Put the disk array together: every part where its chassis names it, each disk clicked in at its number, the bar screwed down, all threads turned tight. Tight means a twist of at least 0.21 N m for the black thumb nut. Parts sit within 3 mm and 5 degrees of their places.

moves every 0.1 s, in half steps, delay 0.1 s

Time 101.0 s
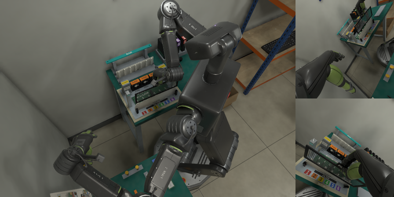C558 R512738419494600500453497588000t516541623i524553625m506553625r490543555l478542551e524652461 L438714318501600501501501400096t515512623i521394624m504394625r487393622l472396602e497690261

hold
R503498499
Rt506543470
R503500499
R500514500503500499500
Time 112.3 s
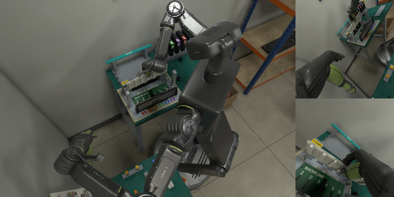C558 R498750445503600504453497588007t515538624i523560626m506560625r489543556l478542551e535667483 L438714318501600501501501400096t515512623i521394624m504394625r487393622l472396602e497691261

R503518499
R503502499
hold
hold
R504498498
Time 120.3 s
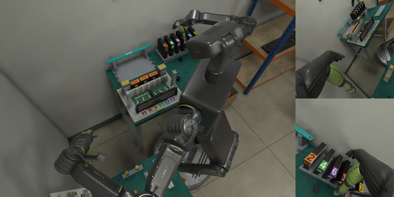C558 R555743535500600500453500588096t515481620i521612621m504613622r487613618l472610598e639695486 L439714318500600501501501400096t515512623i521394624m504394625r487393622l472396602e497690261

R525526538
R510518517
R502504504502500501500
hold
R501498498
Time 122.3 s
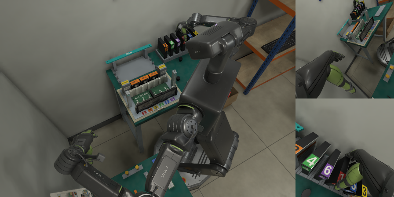C558 R558755539499600499453500588096t515491624i521606624m504603625r488598621l472599605e639696486 L439714318500600501501501400096t515512623i521394624m504394625r487393622l472396602e497691261

R503462499
R498442499
R499432497
R499428497
R499430497
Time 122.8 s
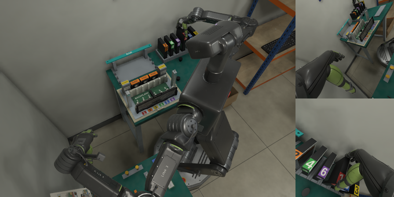C558 R558744539499600499453500588096t515490624i521604625m504602626r488597621l473596606e640695485 L439714319500600500501500400096t515512623i521394624m504394625r487393622l472396602e497691261

R498434499i499476504m501486500e494502506
R498434499e490504508
R498430496
R494426491
R485422473
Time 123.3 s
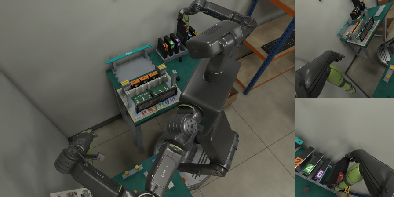C558 R558725539499600499453501588096t515489623i521604625m504602626r488597621l473596606e638695487 L439714319500600500501500400096t515512623i521394624m504394625r487393622l472396602e497690261

R469416453
R454426428
R441442409
R435462400
R431476395500500500500
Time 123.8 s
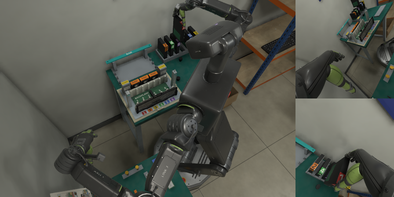C558 R545709519499600499453500588096t515489623i521604625m504602626r488597621l473596606e629687494 L439714319500600500501500400096t515512623i521394624m504394625r487393622l472396602e497690261

R432488394
R432494394
R434500395499500502500e415444529
R434504395
R434508395
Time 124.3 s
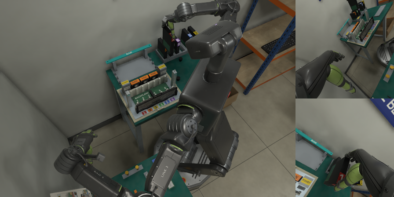C558 R526709491499600500453500589096t515489623i521604625m504602626r488597621l473596606e607674502 L438714319500600500501500400096t515512623i521394624m504394625r487393622l472396602e497691261

R434514395
R432514396499500502500i499477504
R432516396e356452480
R435518396e355460465
R436520394499500502500e361458449
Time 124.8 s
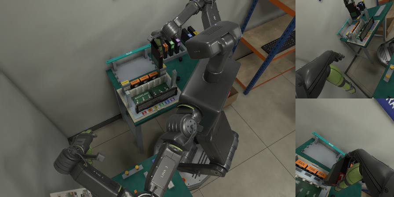C558 R508714463499600500454500589096t515489623i521604625m504602626r488597621l473596606e569661500 L438714318500600500501500400096t515512623i521394624m504394625r487393622l472396602e497690261

R435522396e367458432
R436524399e375474425
R437528400e382494420
R439530401e396488408
R443530406e411490403
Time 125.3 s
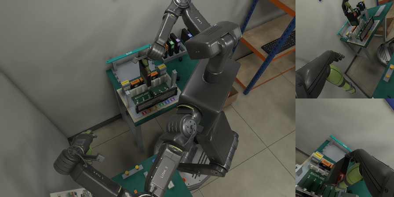C558 R492722439499600500454499589096t515489623i521604625m504602626r488597621l473596606e542656484 L438714318500600501501501400096t515512623i521394624m504394625r487393622l472396602e497691261

R449530415e426506413
R462526435
R478520458499500502500
R491508482
Rt503550501i499478504
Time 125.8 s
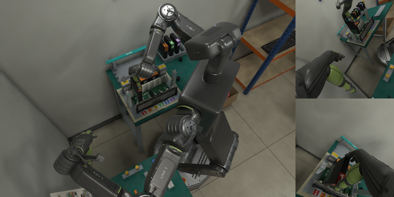C558 R480730421498600500454499589096t515489623i521604625m504602626r488597621l473596606e524658464 L438714318501600501501501400096t515512623i521394624m504394625r487393622l472396602e497691261

R503494502
hold
hold
R501494503
R500496507497500501500
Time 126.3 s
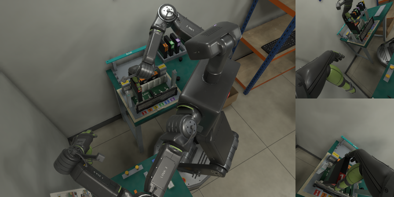C558 R480730421498600500454499589096t515490624i521604625m504602626r488597621l473596606e523658464 L438714318500600501501501400096t515512623i521394624m504394625r487393622l472396602e497691261

R502504508
R505514503
R504522501
R503528499
R504538501
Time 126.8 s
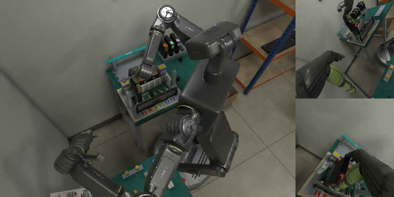C558 R480736422498600498454500589096t515490624i521604625m504602626r488597621l473596606e523661464 L438714318500600501501501400096t515512623i521394624m504394625r487393622l472396602e497691261

R504544501
R506544502499500502500
R504540501
R504530501i499479504
R503520499
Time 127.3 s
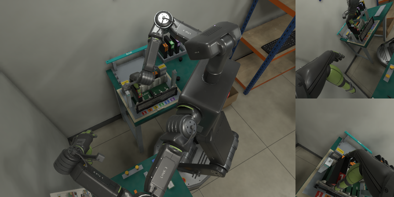C558 R480748422497600498454500589096t515490624i521604625m504602626r488597621l473596606e520668464 L438714318501600501501501400096t515512623i521394624m504394625r487393622l472396602e497691261

hold
R503498502
R503496502
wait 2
R504502501
R504510501
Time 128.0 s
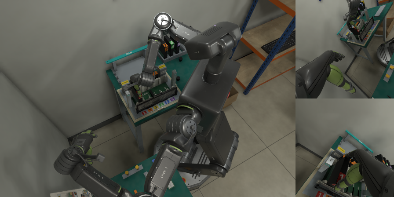C558 R480749422497600498454500589096t515489624i521604625m504602626r488597621l473596606e519670464 L438714318500600501501501400096t515512623i521394624m504394625r487393622l472396602e497691261

R504516501
R504522501
R503526502
R505530503t502550501i499474504
R505530503
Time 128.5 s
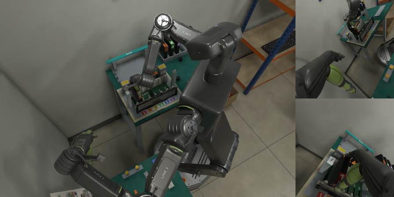C558 R480750421496600498454500589096t515489623i521605624m504602625r488597621l473596606e519670463 L439714318500600501501501400096t515512623i521394624m504394625r487393622l472396602e497691261

hold
R505532503
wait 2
R506516502
R506508502t501538504i500481504m500490500
R503506502t500512503i500494502m500496500l500501500
